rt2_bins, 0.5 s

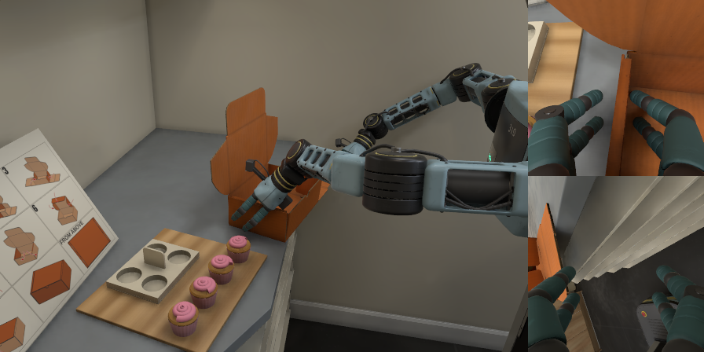R 460 -397 827, 47 56 -68, -34 -59 -73, 92, tips 18 -54 131, 19 54 131, -19 54 131, -19 -54 131. L 649 31 900, 61 1 -79, -10 -99 -9, 30, tips 18 23 131, 19 -23 131, -19 -23 131, -19 29 131. Base. Camera 409 899 1463, 20 -87 -45, -97 -24 3

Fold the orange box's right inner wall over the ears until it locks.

0 128 128 128 128 128 128 44 128 128 128 128 128 128 128 128 128 128 128 128 127 122 128 116 137 117 181 128 128 128 128 128 128 128 128 128 128 126 128 128 128 128
